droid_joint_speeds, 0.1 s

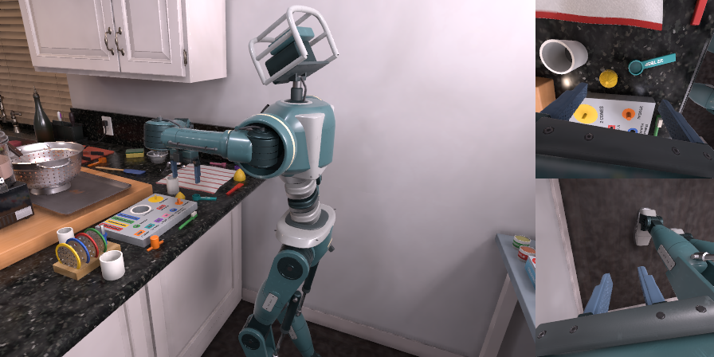R joints 2 27 -113 24 29 19 -112, 3 -335 478, -8 27 -96, -21 94 28, 40. L joints 92 11 -99 82 -86 82 -28, 478 -3 1020, -1 -1 -100, -99 14 1, 110. Torso joints 485. Base. Camera -304 1054 1529, 35 -86 -37, -92 -38 2

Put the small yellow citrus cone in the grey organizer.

[0.00, -0.01, -0.01, -0.03, 0.00, 0.02, 0.02, 0.63, 0.00, -0.01, 0.00, -0.01, 0.00, 0.00, 0.00, 0.00, 0.000, 0.094, -0.019, -0.04]
